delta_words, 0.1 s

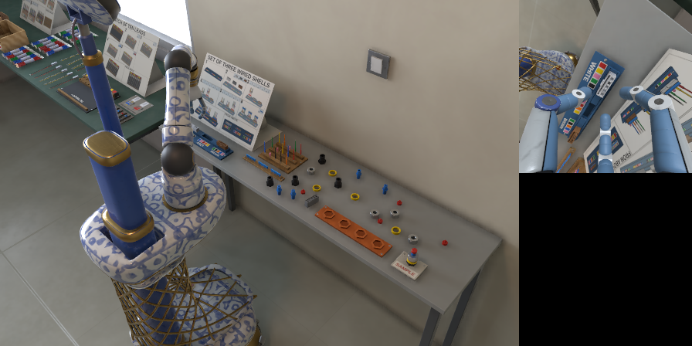R -344 1223 1806, -5 100 -6, 70 8 71, 48, tips 0 -32 147, 28 16 147, -28 16 147. Base. Camera 2099, -3 66 75, 100 4 0

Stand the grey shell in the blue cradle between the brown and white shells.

R right 16 up 33 near 16 cw 4 close 1t500500500i500500500m500500500
